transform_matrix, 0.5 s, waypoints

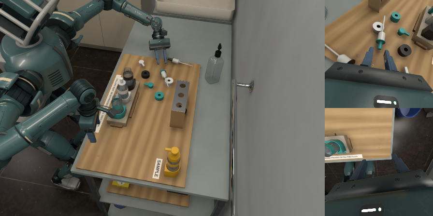R 369 -271 205, 0 0 -100, 17 -99 0, 70. L 513 324 57, 30 -73 -62, -93 -38 0, 30. Base. Camera 681 -761 1004, -9 63 -78, 98 18 3
right matrix: 0.986 0.169 0.003 0.369 0.169 -0.986 0.000 -0.271 0.003 0.001 -1.000 0.205; gripper: 0.070
left matrix: 0.232 -0.927 0.296 0.513 -0.571 -0.376 -0.730 0.324 0.788 0.000 -0.616 0.057; gripper: 0.030
base: 0.000 0.000 0.000

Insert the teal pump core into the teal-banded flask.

left matrix: 0.227 -0.927 0.298 0.523 -0.562 -0.374 -0.738 0.289 0.796 0.001 -0.606 0.027
